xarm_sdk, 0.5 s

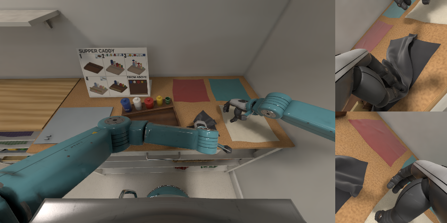R 489 -321 882, 0 1 -100, 99 14 0, 50, tips 14 15 124, 21 79 125, 4 79 125. L 392 -149 840, 2 -1 -100, -99 14 -2, 0, tips 11 -38 122, 21 -45 124, 4 -44 124. Base. Head 0 52. Camera 143 0 1357, 62 0 -79, 0 -100 0
right.set_servo_cartesian([489.5, -321.2, 882.1, 179.7, -0.3, 98.1])
right.set_gripper_position(440)
right.move_thumb(14.5, 14.6, 124.3)
right.move_index(21.0, 79.2, 125.4)
right.move_middle(4.3, 79.3, 125.1)
left.set_servo_cartesian([391.7, -148.8, 840.2, -178.6, -0.2, -98.1])
left.set_gripper_position(0)
left.move_thumb(11.4, -38.3, 122.3)
left.move_index(21.1, -45.1, 123.8)
left.move_middle(3.7, -43.6, 123.6)
base.move(0.0, 0.0, 0.0)
head.move(0.1, 52.0)

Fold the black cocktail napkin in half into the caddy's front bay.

right.set_servo_cartesian([489.4, -321.1, 882.2, 179.7, -0.3, 98.1])
right.set_gripper_position(441)
right.move_thumb(14.7, 14.6, 124.3)
right.move_index(21.8, 80.1, 126.0)
right.move_middle(4.3, 78.6, 124.9)
left.set_servo_cartesian([360.2, -142.9, 829.0, -178.8, -0.2, -98.1])
left.move_thumb(20.0, -67.2, 107.5)
left.move_index(17.7, -24.3, 111.5)
left.move_middle(5.5, -34.4, 118.4)
head.move(0.0, 52.0)
